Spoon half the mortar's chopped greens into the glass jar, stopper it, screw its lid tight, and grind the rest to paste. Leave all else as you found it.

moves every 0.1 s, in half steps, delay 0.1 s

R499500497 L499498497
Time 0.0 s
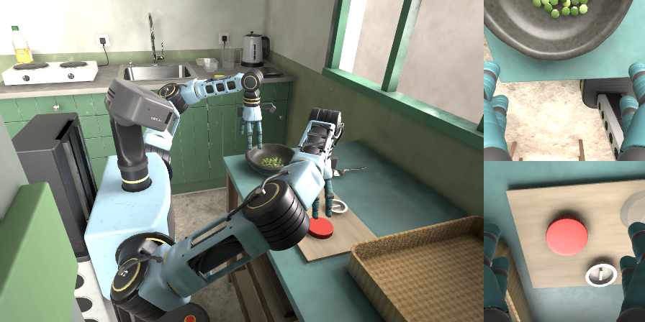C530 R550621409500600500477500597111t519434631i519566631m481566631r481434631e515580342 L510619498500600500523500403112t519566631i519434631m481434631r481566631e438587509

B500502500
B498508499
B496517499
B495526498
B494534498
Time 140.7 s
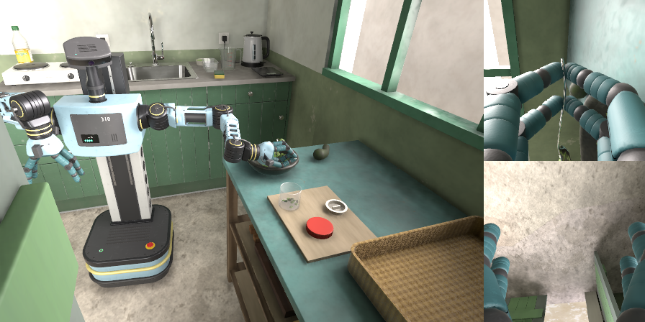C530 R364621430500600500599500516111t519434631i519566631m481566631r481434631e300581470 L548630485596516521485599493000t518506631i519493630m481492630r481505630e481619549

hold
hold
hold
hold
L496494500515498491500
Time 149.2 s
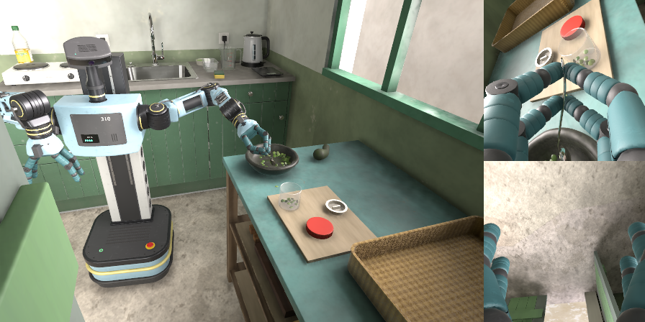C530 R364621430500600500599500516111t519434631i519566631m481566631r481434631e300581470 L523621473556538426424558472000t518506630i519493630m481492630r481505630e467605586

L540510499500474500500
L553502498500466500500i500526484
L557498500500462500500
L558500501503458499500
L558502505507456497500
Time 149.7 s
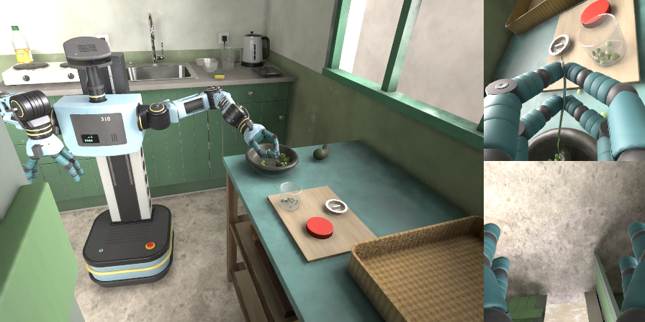C530 R364621430500600500599500516111t519434631i519566631m481566631r481434631e300581470 L534622473570539441431558457000t518506631i519493630m481492630r481505630e472608579

L558504505508456498500
L556508509511456497500
L551514513517460499500
L543522517525470501500
L523526519530488504500
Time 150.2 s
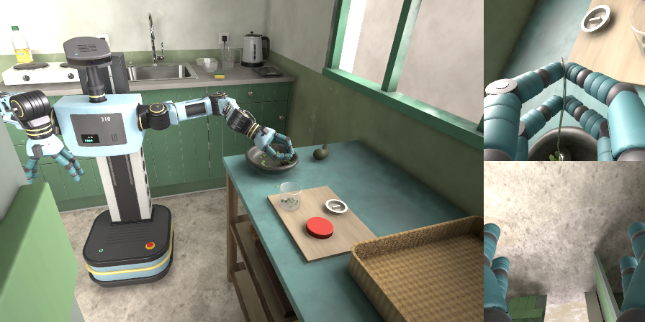C530 R364621430500600500599500516111t519434631i519566631m481566631r481434631e300581470 L546625475584543468446564446000t518506631i519493630m481492630r481505630e478611566

L504528521530504504500
L483524520528520503500
L471522520525530501500
L468516518519532500500
L472512515513528498500
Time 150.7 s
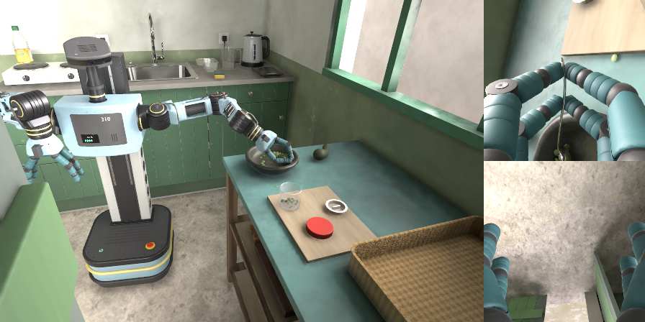C530 R364621430500600500599500516111t519434631i519566631m481566631r481434631e300581470 L543631480579551466439573469000t518506631i519493630m481492630r481505630e476609570

L477508514508522498500
L482506515505518496500
L483504516502516497500
L483504516502516497500
L485504517503516495500
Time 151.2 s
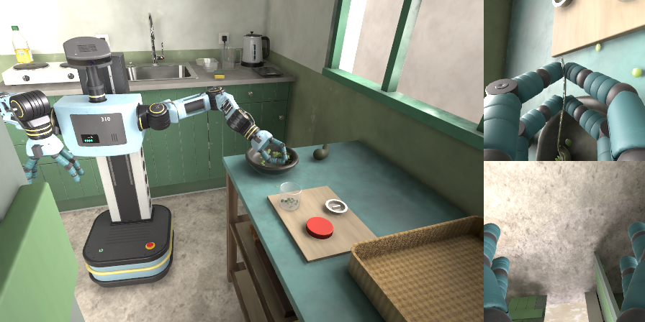C530 R364621430500600500599500516111t519434631i519566631m481566631r481434631e300581470 L540632482575551458437575478000t518506631i519493630m481492630r481505630e472606577

L483504516504516493500
L483504508508512484500e489502521
L482506503512508472500
L483504497516504463500
L482500496516502458500
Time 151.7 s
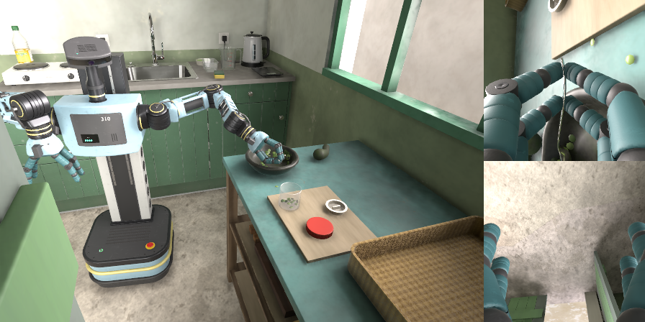C530 R364621430500600500599500516111t519434631i519566631m481566631r481434631e300581470 L537634483579543455448584489000t518506630i519493630m481492630r481505630e470606581

L475492491518500455500
L467486489518500452500
L463482487519500450500
L463482487519500450500
L468488487519500450500
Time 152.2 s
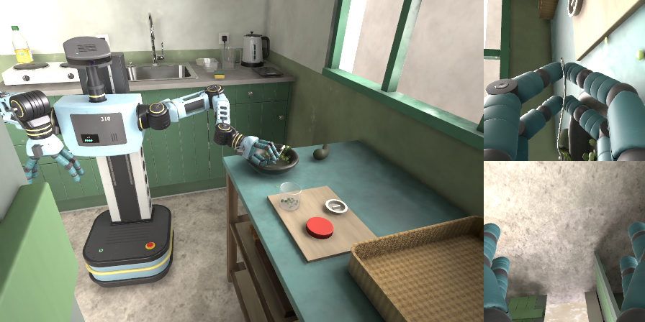C530 R364621430500600500599500516111t519434631i519566631m481566631r481434631e300581470 L531631481589519459480598502000t518506630i519493630m481492630r481505630e472606578

L471494489519500450500
L475500491519500450500
L476502493519500453500
L484500495514500466500
L489498498
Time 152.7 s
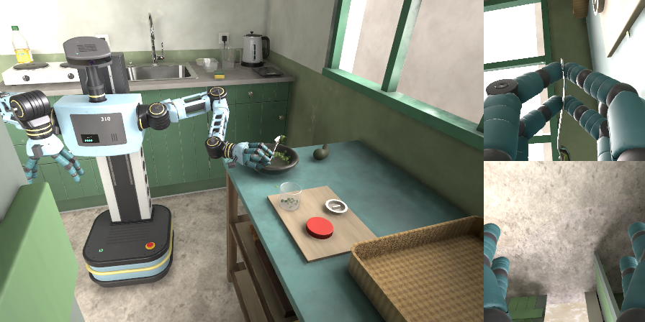C530 R364621430500600500599500516111t519434631i519566631m481566631r481434631e300581470 L526630479591494460514598515000t518506630i519493630m481492630r481505630e475607573

hold
hold
hold
hold
L502498501499498502500
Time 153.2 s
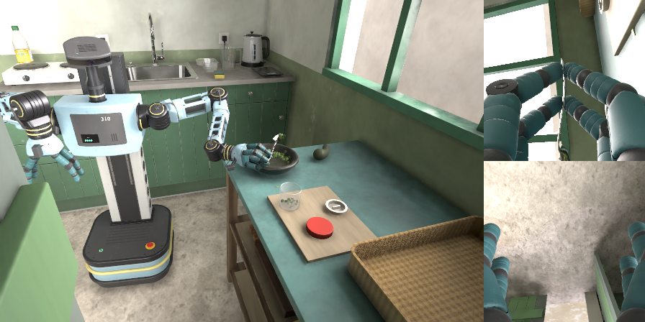C530 R364621430500600500599500516111t519434631i519566631m481566631r481434631e300581470 L526630479591492460516597516000t518506630i519493630m481492630r481505630e475607572

L513494501490486513500
L528490501479474527500
L537488501471466536500
L541486502467462538500
L540486504466460540500
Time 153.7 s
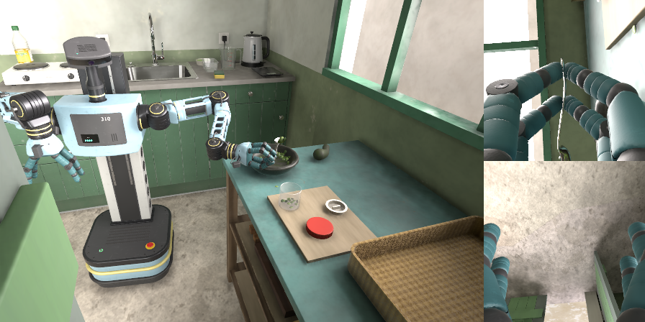C530 R364621430500600500599500516111t519434631i519566631m481566631r481434631e300581470 L533629479598506480493600500000t518506630i519493630m481492630r481505630e478611567

L541486502468460541500
L539486501468462541500
L540486504468462541500
L536490506465466542500
L532494508463470541500
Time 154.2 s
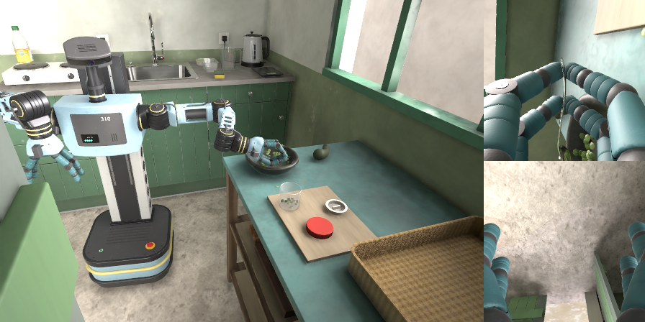C530 R364621430500600500599500516111t519434631i519566631m481566631r481434631e300581470 L542628480594535502467590470000t518506630i519493630m481492630r481505630e480615556

L526506511462482535500
L518516516463490529500
L513520520474498519500t501484492r500474483
L513518525485500509500
L515512528
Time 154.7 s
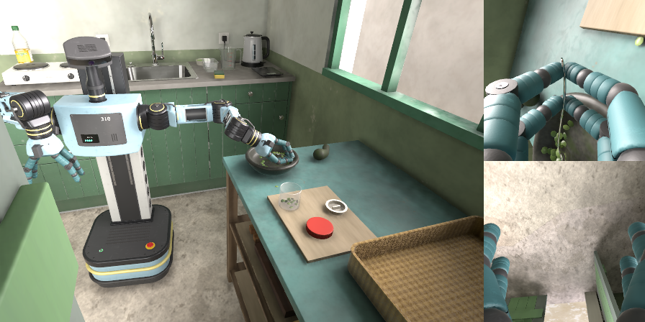C530 R364621430500600500599500516111t519434631i519566631m481566631r481434631e300581470 L546631483587550499456575452000t519506631i519493630m481492630r481505630e480615557

L518506532
L517502529
L513502525503500499500
L511502521504500498500
L508502517508500495500
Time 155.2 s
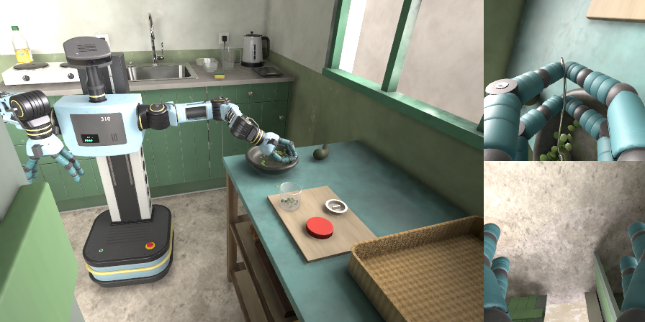C530 R364621430500600500599500516111t519434631i519566631m481566631r481434631e300581470 L550633489587550499456575452000t519506631i519493630m481492630r481505630e479613562

L503504507516500489500
L495506497525500482500
L490506489534500476500
L487500487537500474500
L483490482540500473500
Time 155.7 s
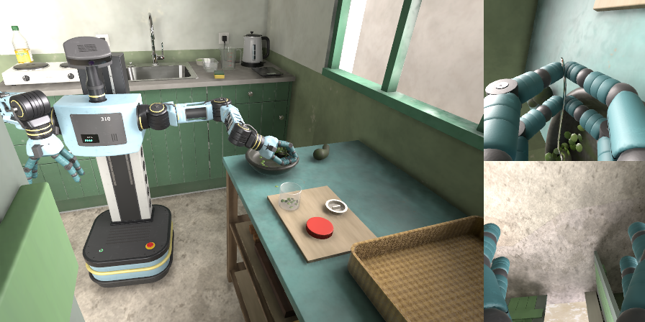C530 R364621430500600500599500516111t519434631i519566631m481566631r481434631e300581470 L550634488592538507466588467000t519506631i519493630m481492630r481505630e480614559

L481482477541500471500
L479476473543500468500
L479476473543500468500
L481480477543500468500
L483488482543500468500
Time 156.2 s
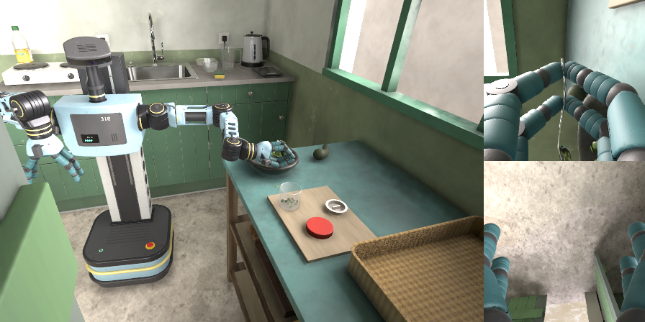C530 R364621430500600500599500516111t519434631i519566631m481566631r481434631e300581470 L546629483598511516489599500000t519506631i519493630m481492630r481505630e481618551

L486492484545500469500
L487494487541500471500
L491496492529500480500
hold
hold
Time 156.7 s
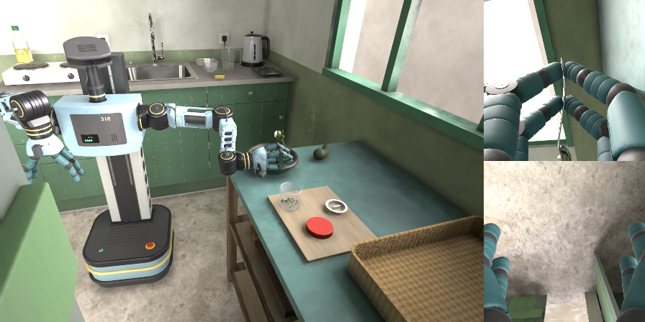C530 R364621430500600500599500516111t519434631i519566631m481566631r481434631e300581470 L544628480598492516504597522000t519506631i519493630m481492630r481505630e481621547

L497498501501500498500
hold
hold
hold
hold
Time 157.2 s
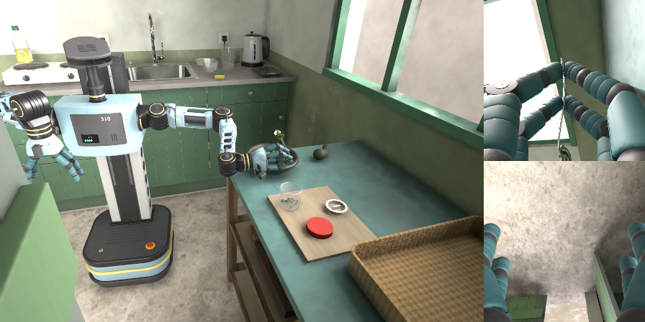C530 R364621430500600500599500516111t519434631i519566631m481566631r481434631e300581470 L544628480598491516505597523000t519506631i519493630m481492630r481505630e481621547

hold
L482494475500514500500
L467492447500528500500
L453490427499540502500
L450488420499544502500
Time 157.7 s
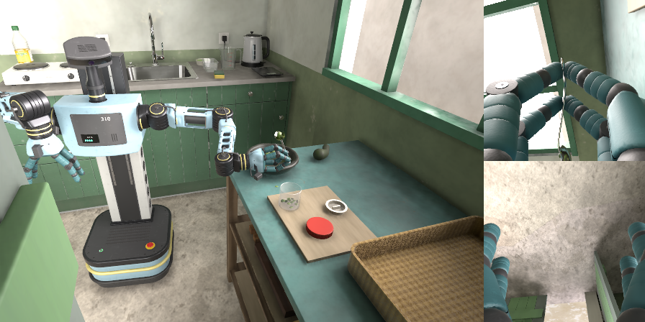C530 R364621430500600500599500516111t519434631i519566631m481566631r481434631e300581470 L540627473600492503507597522000t519506631i519493630m481492630r481505630e481621547

L452488419499546502500
L452490419499546502500
L452494419501546503500t499484491i501526483m501525485
L452498419501546503500
L452502419499546502500
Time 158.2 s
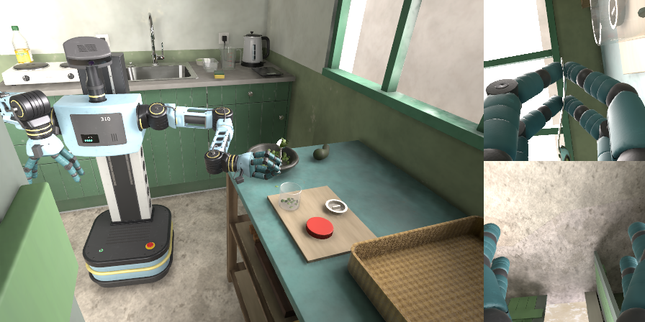C530 R364621430500600500599500516111t519434631i519566631m481566631r481434631e300581470 L530626454595494471512598518000t518506631i519493630m481492630r481505630e481621546

L453508417499546502500
L451512416499546502500
L453516417499546502500
L453518417499546502500
L453520417499546502500
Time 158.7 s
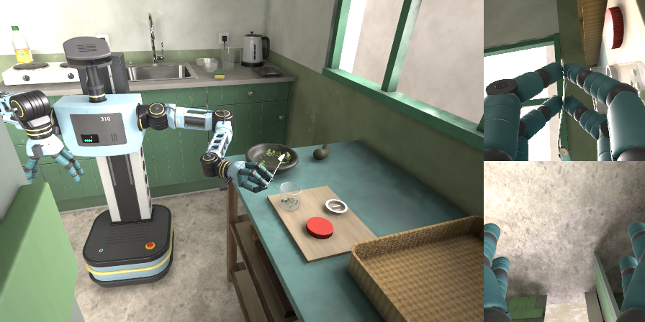C530 R364621430500600500599500516111t519434631i519566631m481566631r481434631e300581470 L519630433579494439516598512000t518506630i519493630m481492630r481505630e481623543

L453520417499548502500
L456520423502544501500e499506476
L467514447502532501500
L481506474500518500500
hold
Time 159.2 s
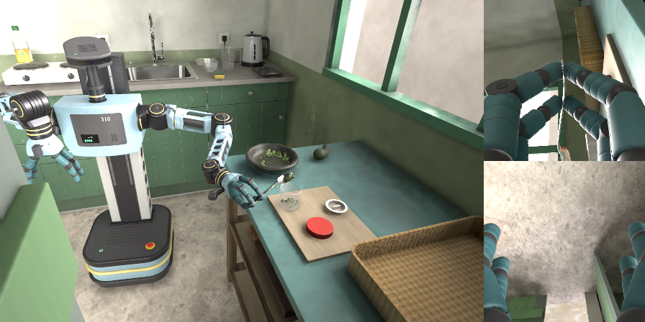C530 R364621430500600500599500516111t519434631i519566631m481566631r481434631e300581470 L512633421563495423517598508000t518506630i519493630m481492630r481505630e481624539

hold
hold
L502478504490502517500
L507456507479502534500
L510442511470502545500
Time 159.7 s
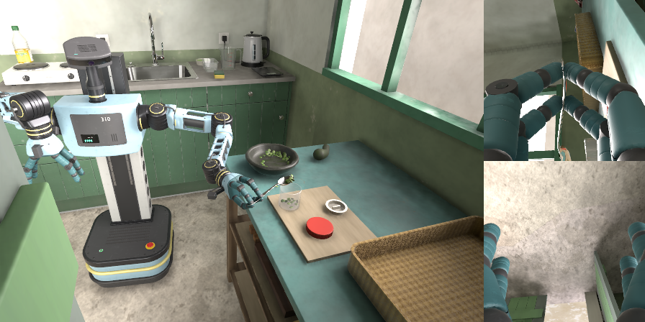C530 R364621430500600500599500516111t519434631i519566631m481566631r481434631e300581470 L513631421562496422509600502000t518506630i519493630m481492630r481505630e481623540

L509436512468502548500
L510436513468502548500
L510436513468504548500
L510438513468504548500
L510436513468502548500
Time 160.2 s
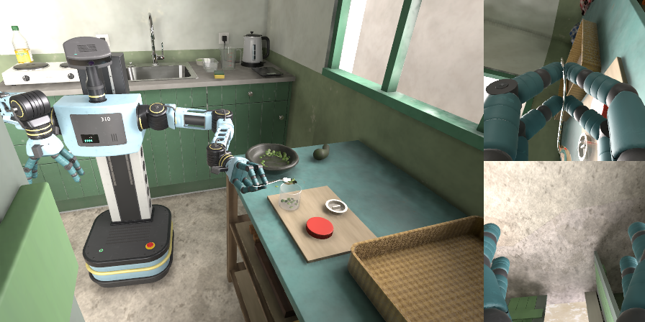C530 R364621430500600500599500516111t519434631i519566631m481566631r481434631e300581470 L515618423561500421473594479000t518506630i519493630m481492630r481505630e481620543

L510438513467502550500
L514440516467502550500
L525446525466502547500
L537454535464502546500
L546460540463500545500
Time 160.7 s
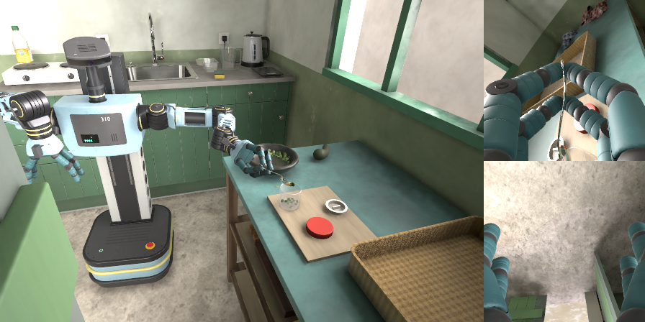C530 R364621430500600500599500516111t519434631i519566631m481566631r481434631e300581470 L520606427560503420441570459000t518506631i519493630m481492630r481505630e481618547

L549462542463500545500
L551464543462500547500
L553466544463500548500
L558474550460500550500
L565482554458500554500
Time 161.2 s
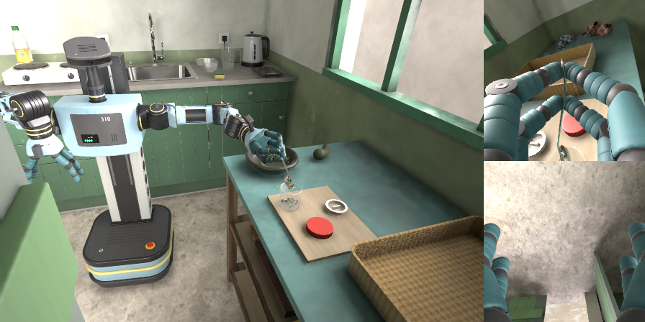C530 R364621430500600500599500516111t519434631i519566631m481566631r481434631e300581470 L532599436559501419423531444000t518506631i519493630m481492630r481505630e481615553

L569490559457500555500
L566492557458500554500
L545494542470498538500
L523496524
hold
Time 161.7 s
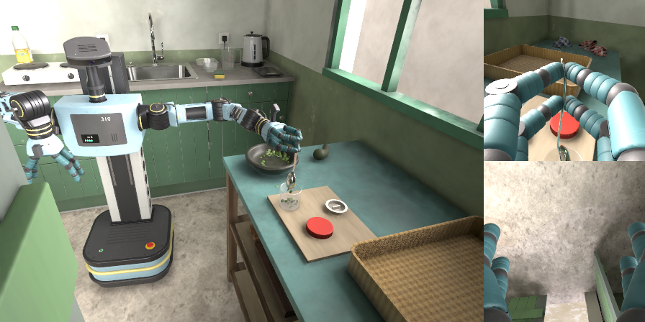C530 R364621430500600500599500516111t519434631i519566631m481566631r481434631e300581470 L544598446559500419420489441000t518506631i519493630m481492630r481505630e480614559

hold
L497496501500500500500
hold
hold
hold
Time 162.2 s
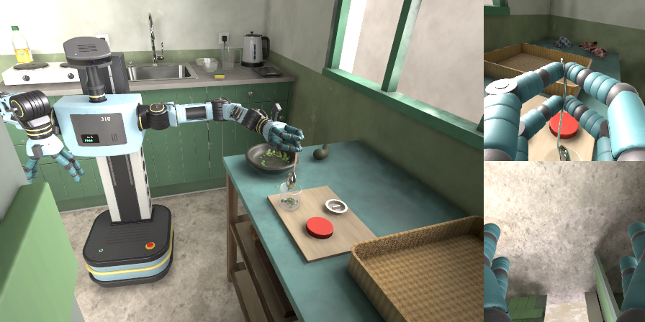C530 R364621430500600500599500516111t519434631i519566631m481566631r481434631e300581470 L544598446559500419420488441000t518506631i519493630m481492630r481505630e480614559

hold
L475470487514500481500
L455448477528500466500
L458456493543494468500
L475486522550484479500
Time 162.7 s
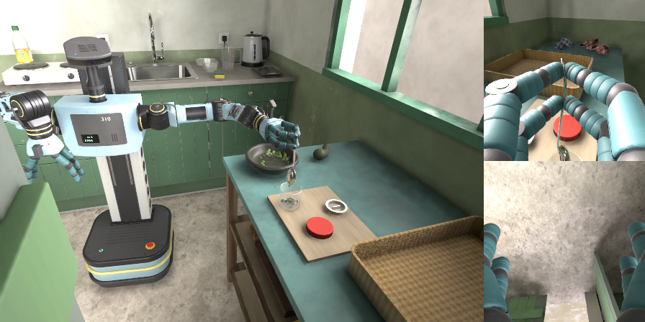C530 R364621430500600500599500516111t519434631i519566631m481566631r481434631e300581470 L539593443560503420420508440000t518506631i519493630m481492630r481505630e480614556

L495518551554476493500
L509536569556472501500
L516544578556470504500
L518548581555468506500
L518548581557466507500
